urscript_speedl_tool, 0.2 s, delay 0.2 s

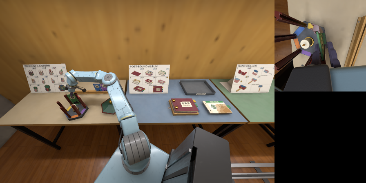R -566 587 569, -42 90 -13, -30 0 96, 18. Camera 738, 0 69 72, 100 0 0

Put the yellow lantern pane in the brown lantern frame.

speedl(in_tool([0.041, -0.010, -0.084, 0.00, 0.00, 0.00]), a=5)
rq_move(191)
